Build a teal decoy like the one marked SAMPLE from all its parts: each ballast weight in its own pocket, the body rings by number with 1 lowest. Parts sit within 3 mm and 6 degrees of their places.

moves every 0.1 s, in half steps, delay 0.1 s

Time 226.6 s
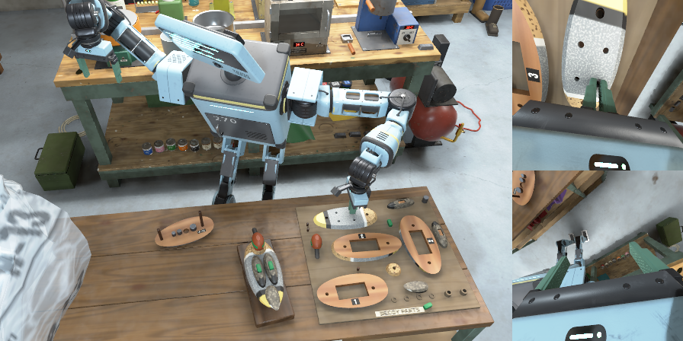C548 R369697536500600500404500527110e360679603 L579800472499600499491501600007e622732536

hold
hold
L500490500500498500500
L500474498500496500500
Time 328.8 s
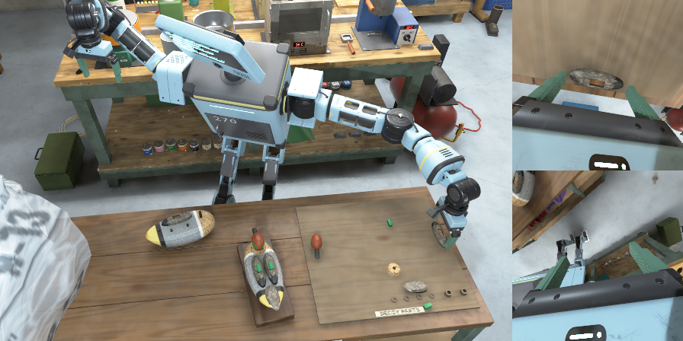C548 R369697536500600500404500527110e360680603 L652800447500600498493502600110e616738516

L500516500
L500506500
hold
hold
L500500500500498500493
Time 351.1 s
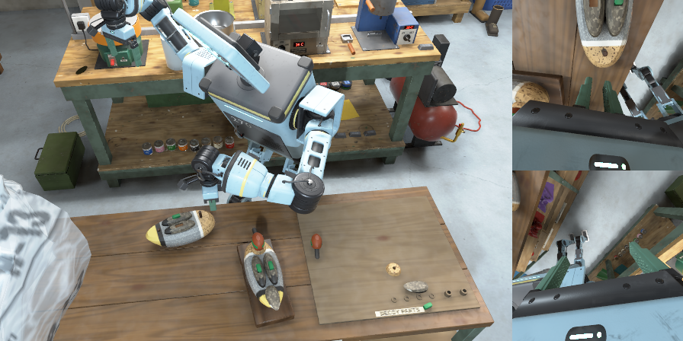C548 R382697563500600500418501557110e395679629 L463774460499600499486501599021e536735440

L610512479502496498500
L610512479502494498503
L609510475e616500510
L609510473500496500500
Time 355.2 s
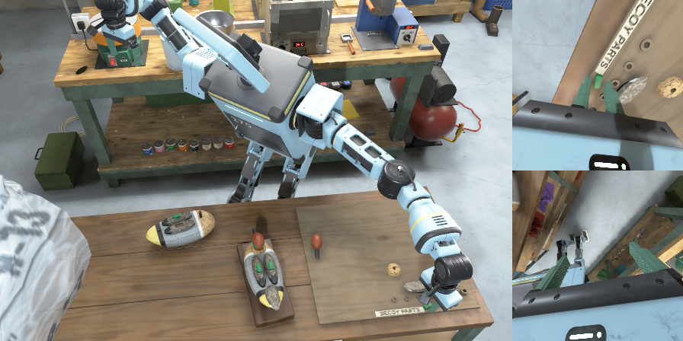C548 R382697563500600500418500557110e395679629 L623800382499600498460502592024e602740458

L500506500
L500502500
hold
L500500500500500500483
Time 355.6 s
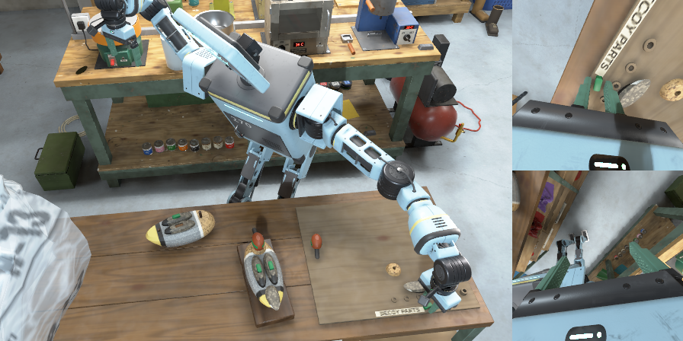C548 R382697563500600500418500557110e395679629 L623802382499600498460502592024e602741458

hold
hold
hold
hold
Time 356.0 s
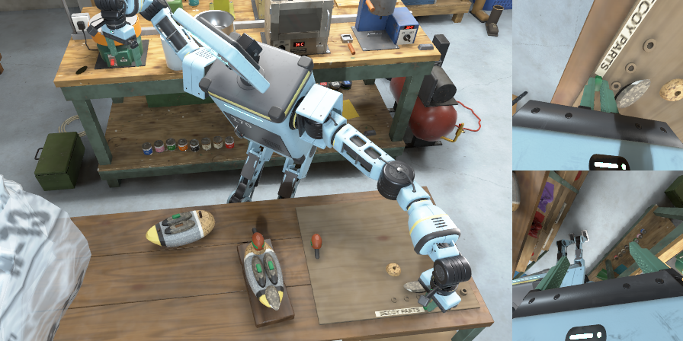C548 R382697563500600500418500557110e395679629 L623802382499600498460502592011e602741458

hold
L500482500
L498464500
L487442508
L471430516
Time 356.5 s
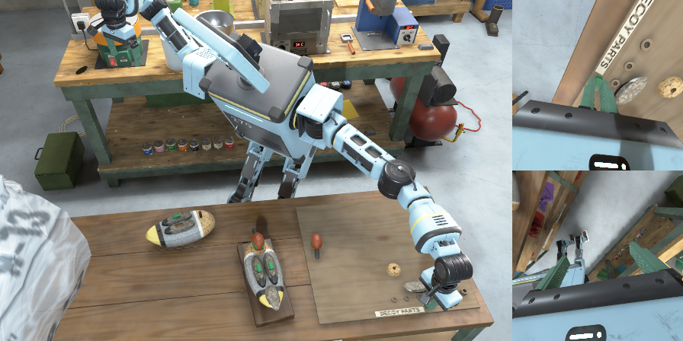C548 R382697563500600500418500557110e395679629 L623798382499600498460502592011e603740458

L454444528
L438468536
L427480542
L416484551502502502500
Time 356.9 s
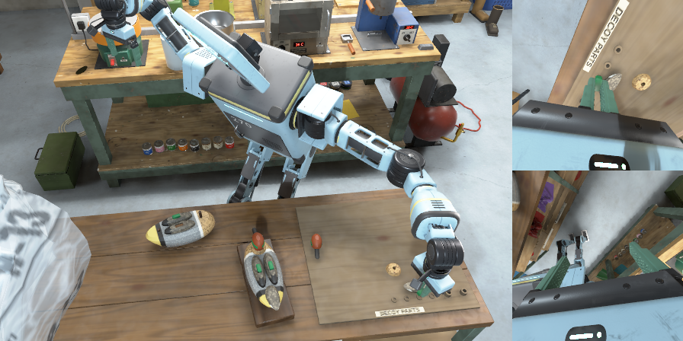C548 R382697563500600500418500557110e395679629 L611785389500600497460502592011e614735469

L407486556
L405486555
L405486555
L405488555
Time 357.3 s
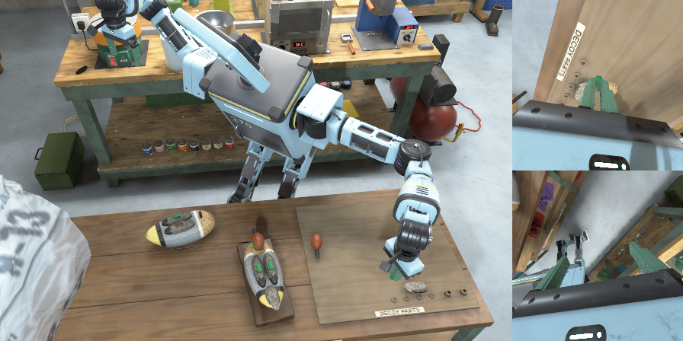C548 R382697563500600500418500557110e395679629 L592782401500600498461502592011e619733476

L403488555e504504503
L403488555e499506496
L404488553e492504485
L404488549e485504478
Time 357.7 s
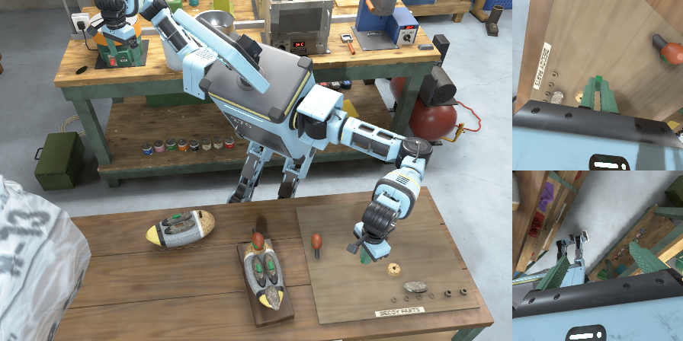C548 R382697563500600500418500557110e395679629 L571779414500600498461502592011e618734475

L400488549
L399486546500502500500
L401486543
L401486541
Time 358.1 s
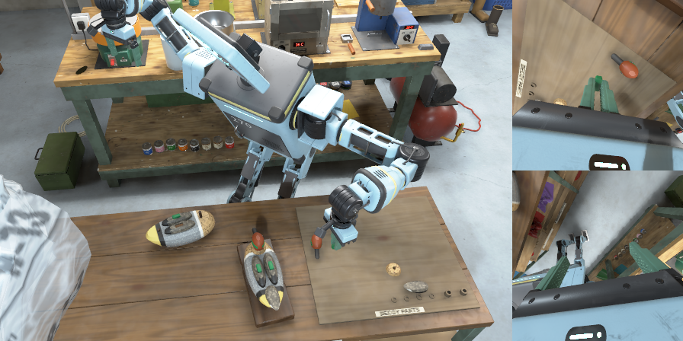C548 R382697563500600500418500557110e395679629 L550776424500600498461502592011e612735467

L398486538e447502444
L396486534e434498440
L395486532
L395486532
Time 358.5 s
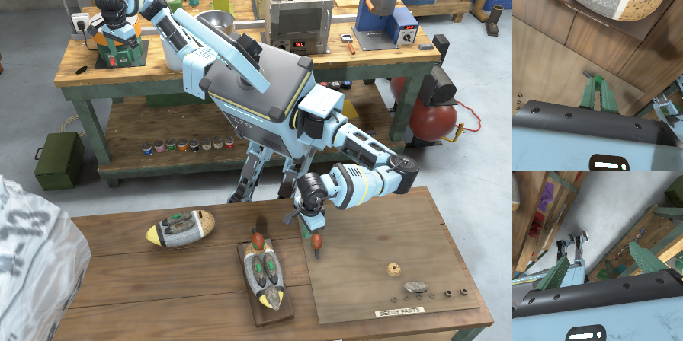C548 R382697563500600500418500557110e395679629 L530773432500600498462502592011e602735457

L395486528
L396486524500502502500
L396486522e403492460
L394486520e396486467
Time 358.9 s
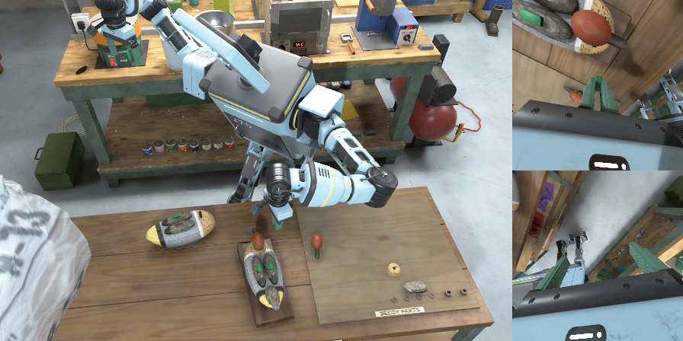C548 R382697563500600500418500557110e395679629 L504769439499600498462501593011e576735443

L393488515e399488474
L391488513e402474482
L393486513e396468492
L393482511500500502500e399476498
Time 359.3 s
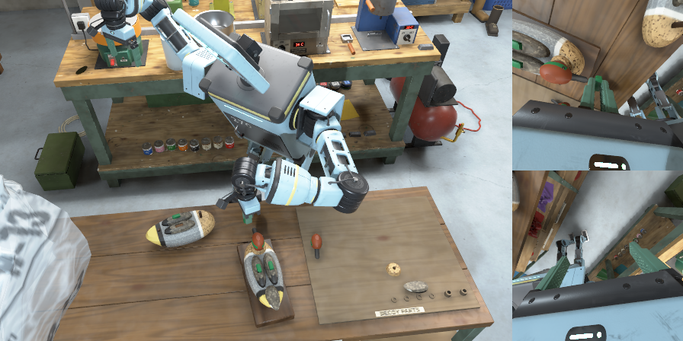C548 R382697563500600500418500557110e395679630 L480766442500600499462501593011e553729439

L391488511e392482505
L391490511
L391484511
L393488511
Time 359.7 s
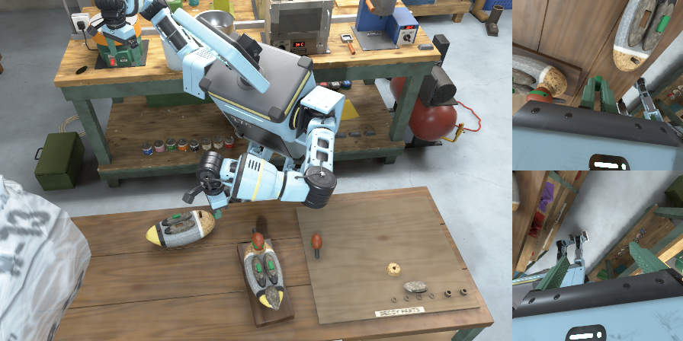C548 R382697563500600500418500557110e395679629 L459763445499600499462501593011e535726440

L394496509500502502500
L398516510
L414542508
L443568504e450526523
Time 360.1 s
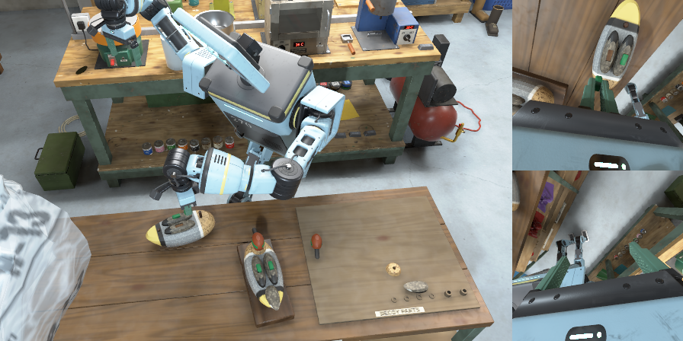C548 R382697563500600500418500557110e395679629 L434764448499600499463500593011e508727450

L469576502e481532509
L490558499
L498538498
L500516498
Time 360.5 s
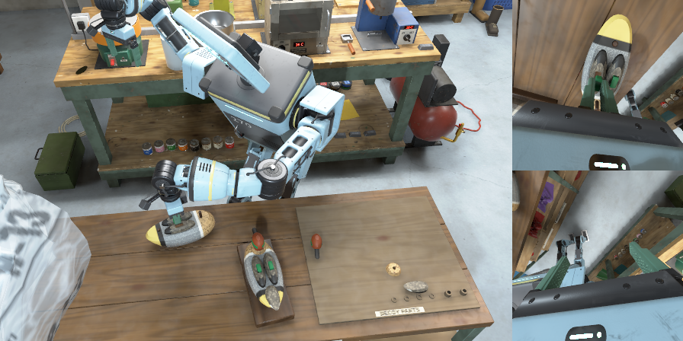C548 R382697563500600500418500557110e395679629 L428778448499600499463500593011e505732451

L502508500
hold
hold
hold
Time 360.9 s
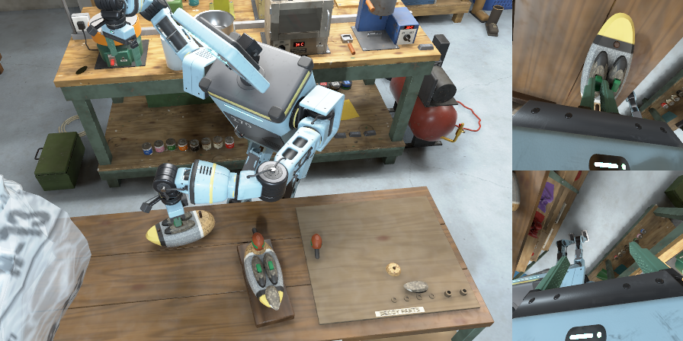C548 R382697563500600500418500557110e395679629 L428780448499600499463500593011e506733451

L502504500500502498500
L502510502501502496500
L502512502
L500510500
L500510500
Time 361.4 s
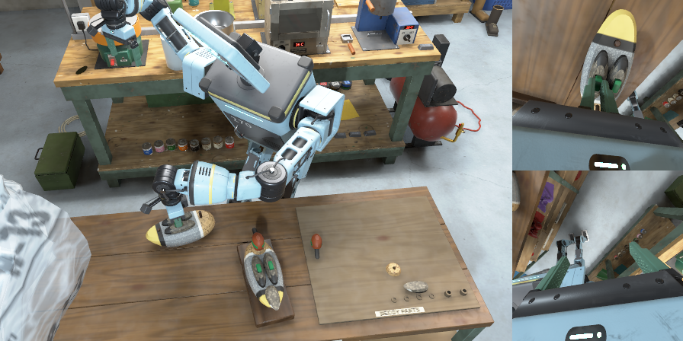C548 R382697563500600500418500557110e395679629 L428781449500600499464501593011e505734451

L500510500
hold
hold
L500502500500500500514
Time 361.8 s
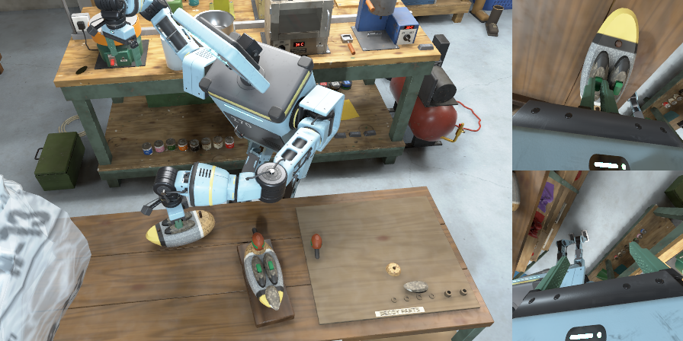C548 R382697563500600500418500557110e395679629 L428783449500600499464501593011e505735451

L500502500500500500510
hold
hold
L500498500
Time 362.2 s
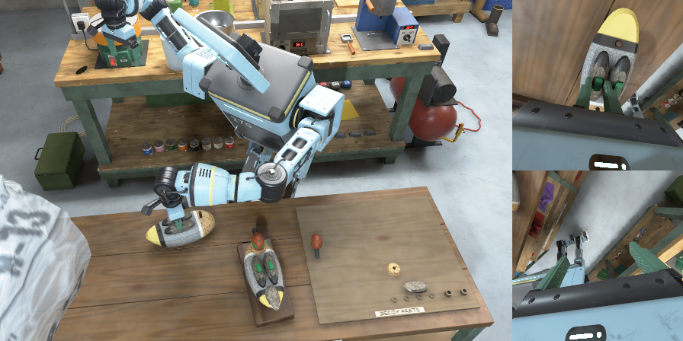C548 R382697563500600500418500557110e395679629 L428783448500600499464501593021e505735451

L500484500
L498466500
L500438500
L506418501500498500503
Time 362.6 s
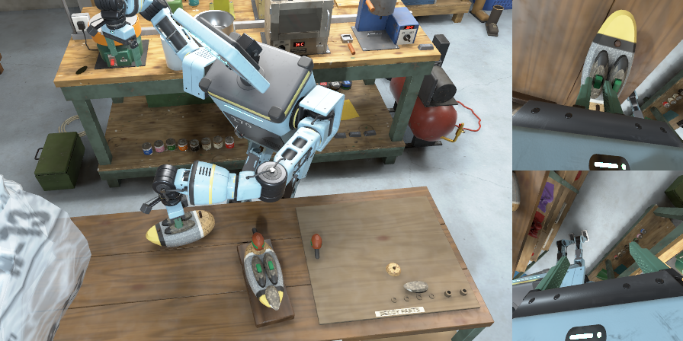C548 R382697563500600500418500557110e395679629 L428778448500600499464501593021e505731452

L534424501e532458486
L568446503500500500505
L592474503500500500500
L604500505500498500505
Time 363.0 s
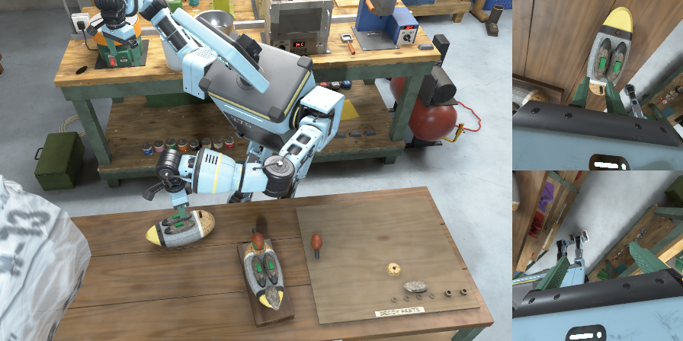C548 R382697563501600500418501557110e395679629 L436764449500600499463501593029e512725448

L608516505
L606518507502498498505e605514472
L606518507e604512480
L606518507500500500504e601516488
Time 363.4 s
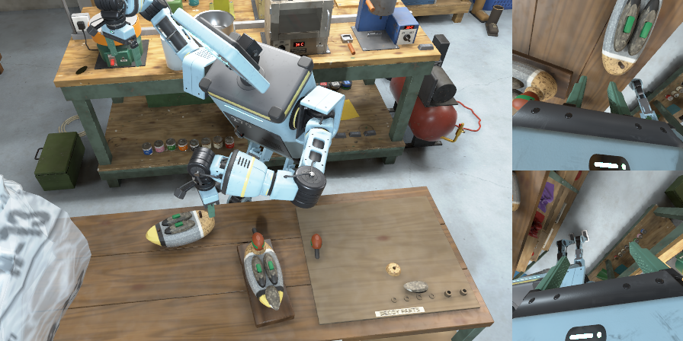C548 R382697563501600500418501557110e395679629 L459766450500600499462501593039e534728440

L608520507e608514495
L608520505502498498505
L607520501502498498500
L607520499500498498505
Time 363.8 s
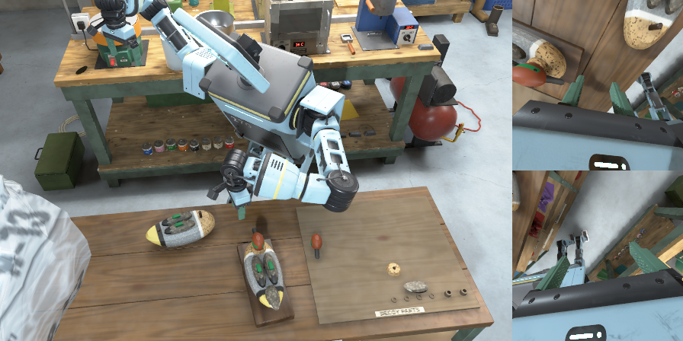C548 R382697563500600500418501557110e395679629 L482769451499600499461501592048e557731439

L605520497
L604520492502500500505
L607520489
L605518486500498498500
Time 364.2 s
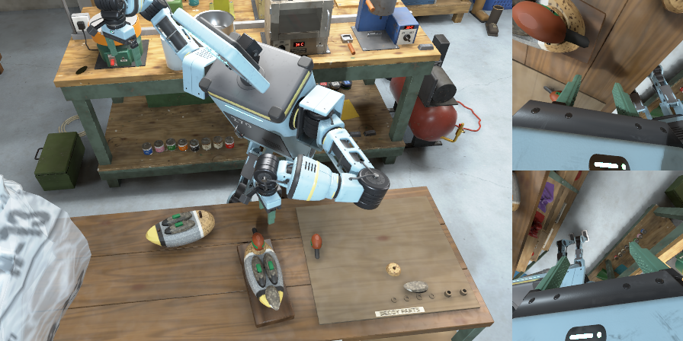C548 R382697563501600500418501557110e395679629 L505774450499600499461501592058e581734445

L603518482
L602518480
L602518476
L601518472500498500500
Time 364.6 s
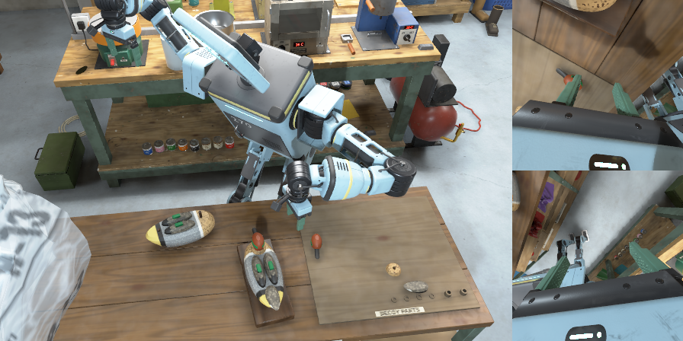C548 R382697563501600500418501557110e395679629 L528778446499600499460501592058e604735459

L599518469
L600518465
L598518463e545498565
L598518461e534502557
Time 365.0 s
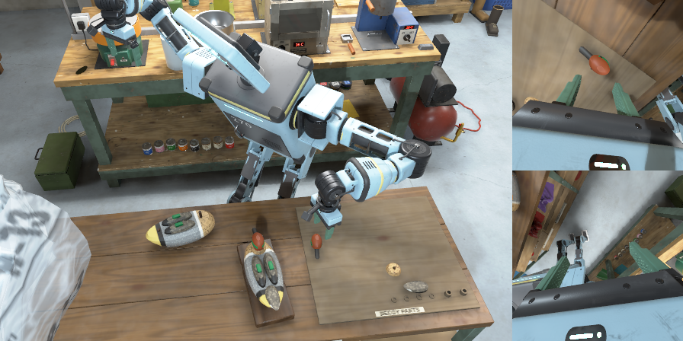C548 R382697563500600500418501557110e395679629 L550782439499600499459501591058e619734476

L595518457500498500500
L595518457
L595518457
L597518457
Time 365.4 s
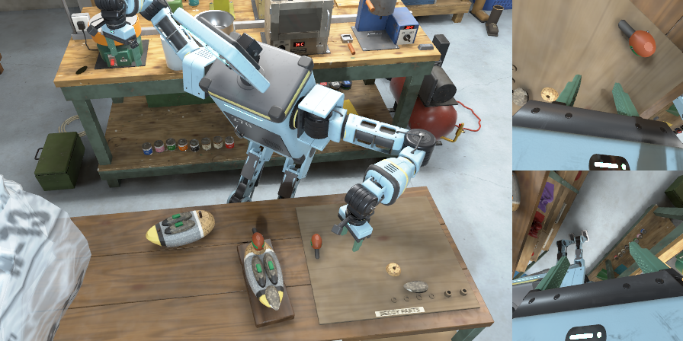C548 R382697563500600500418500557110e395679630 L571786430499600499458500591058e625733487

L597518457500498500500
L593520456e503506506
L586524460498498500500
L578528464
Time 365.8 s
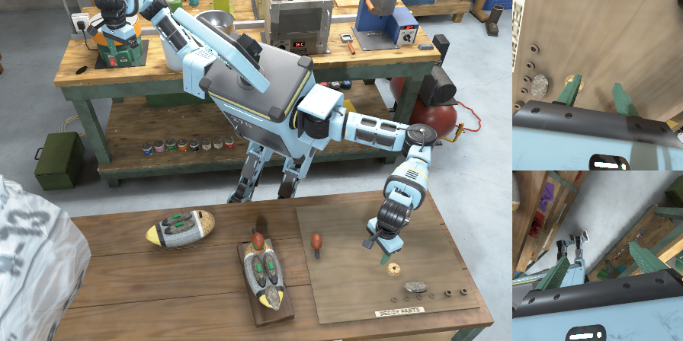C548 R382697563500600500418500557110e395679630 L595791419498600499458500591058e626733490

L552528477
L524526487
L507518495
hold
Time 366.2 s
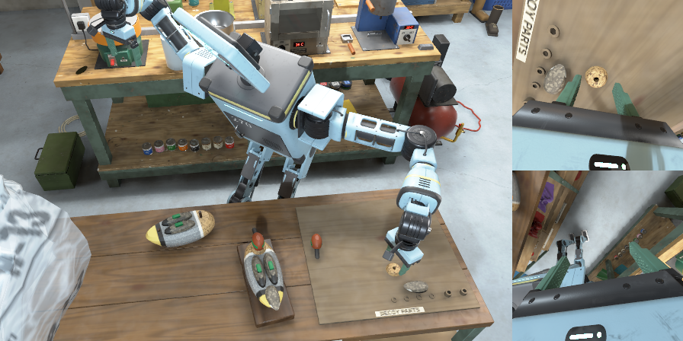C548 R382697563500600500418500557110e395679630 L604796415499600499457501590058e626733490

L500500498
hold
L500500500
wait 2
L500510500
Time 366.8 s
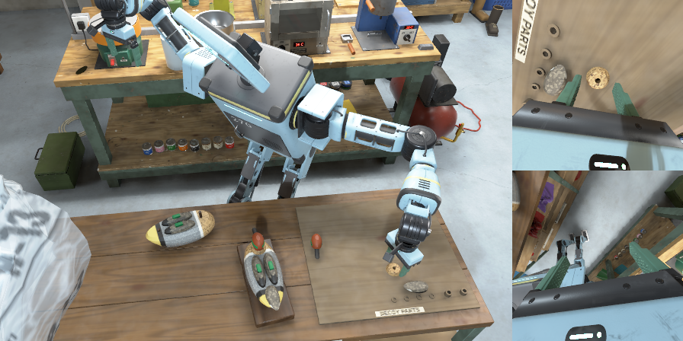C548 R382697563500600500418500557110e395679630 L604797414499600498457501590058e626733489

L500520502
L500524502
L500522500
L500514500
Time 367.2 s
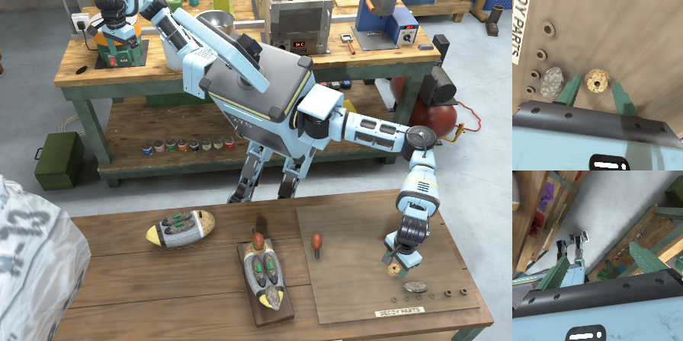C548 R382697563500600500418500557110e395679630 L604802414499600498457501590058e626733489

L500506500
hold
L500500500500500500486
hold
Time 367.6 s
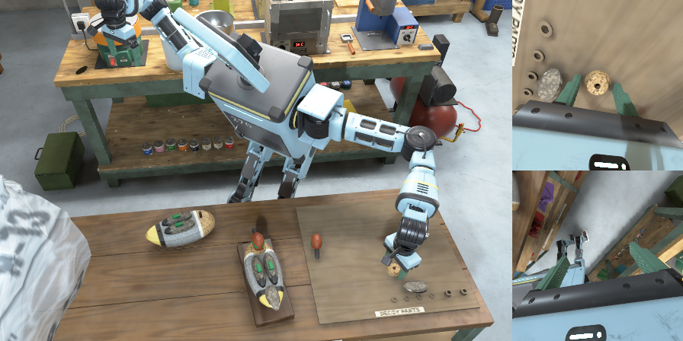C548 R382697563500600500418500557110e395679630 L604803414499600498457501590051e626733489

hold
L500500500500500500497
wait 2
L500484500500502500500
L498466502500506500500
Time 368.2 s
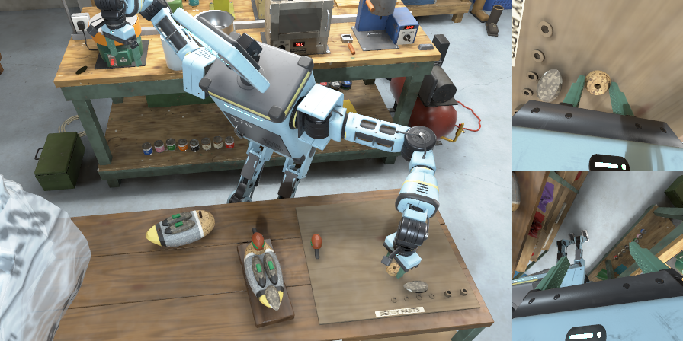C548 R382697563500600500418500557110e395679630 L604801414499600498458501591045e626733489

L483458506500510500500
L468458512502514500500
L461470517502522500500e501504504
L457482520500530500500e503506506
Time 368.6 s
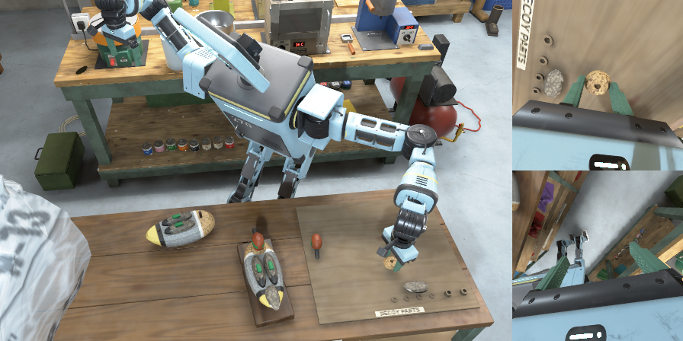C548 R382697563500600500418500557110e395679629 L599793417499600499469501595045e626733490

L449488521500534500500e500504500
L442490524500536500500
L435492529502538500500
L431488529500536500500
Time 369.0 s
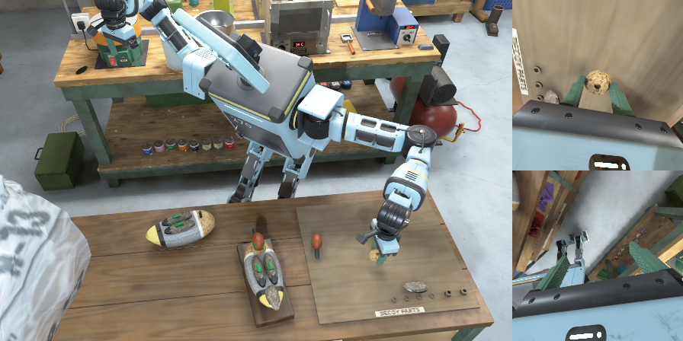C548 R382697563500600500418500557110e395680629 L588791422499600499492501600045e626733490

L429492528500536500500
L427492530502536500500
L429490530502536500500
L429490530500536500500
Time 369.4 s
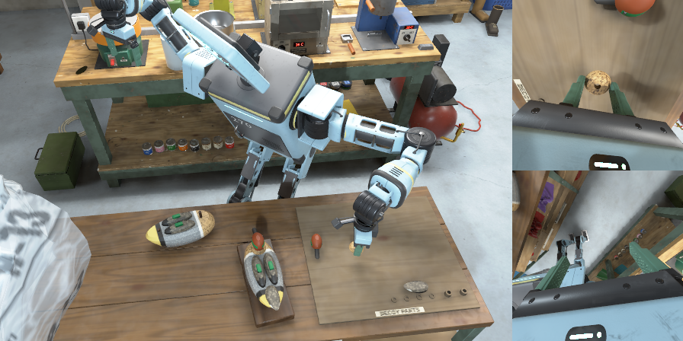C548 R382697563500600500418500557110e395679629 L570788429499600499523501597045e624733486

L429492530500536500500
L429492528502536500500
L430490527502536500500
L430492527500536500500
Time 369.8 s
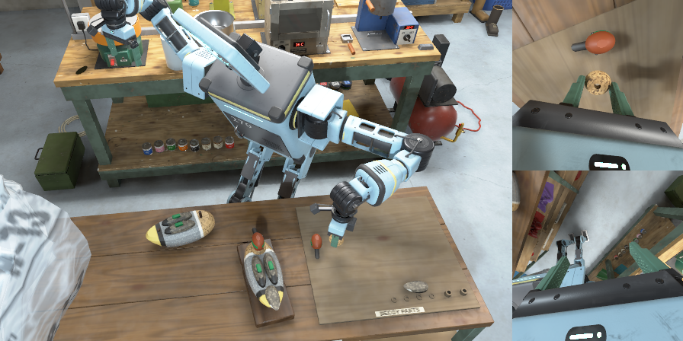C548 R382697563500600500418500557110e395679629 L555786436500600500549500587045e620734478

L428492526500536500500
L428490526502536500500
L426490524502536500500
L426492522500536502500
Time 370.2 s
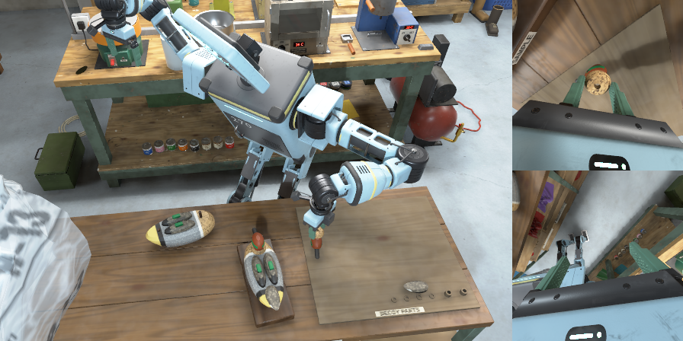C548 R382697563500600500418500557110e395679629 L539784442500600500571500571045e612736467

L426492522500536502500e447500446
L426490522500536500500e445498448
L427490520500536500500e438498449
L427494520500536500500e432502450
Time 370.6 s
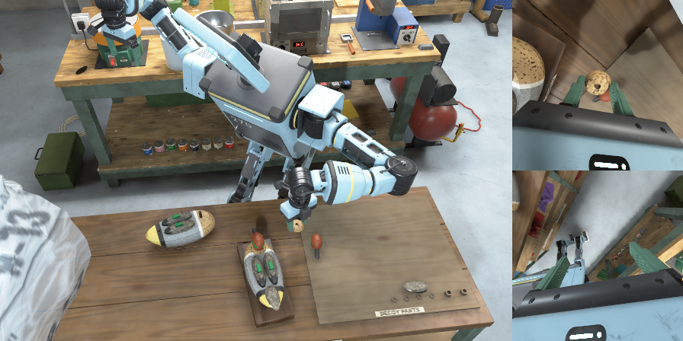C548 R382697563500600500418500557110e395679630 L523782447500600500588500548045e599736455

L425492516500536500500e430496454
L425490516500536500500e427496457
L425490516500536502500
L425492516502536500500
